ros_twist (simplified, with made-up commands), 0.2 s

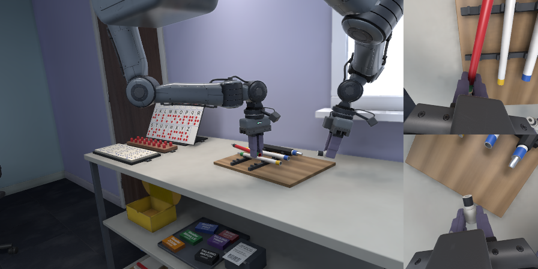R 466 -241 68, -15 24 -96, 85 53 0, 23. L 318 -54 80, 0 0 -100, 93 -37 0, 12. Base. Camera -459 -585 358, 69 70 -21, 70 -71 -8

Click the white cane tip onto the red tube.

right_twist: {linear: {x: -0.146, y: 0.067, z: 0.008}, angular: {x: -0.10, y: -0.02, z: -0.32}}
right_gripper: {position: 0.000}
left_twist: {linear: {x: -0.067, y: 0.090, z: -0.007}, angular: {x: 0.04, y: 0.00, z: -1.47}}
left_gripper: {position: 0.000}
cmd_vel: {linear: {x: 0.000, y: 0.000}, angular: {z: 0.00}}
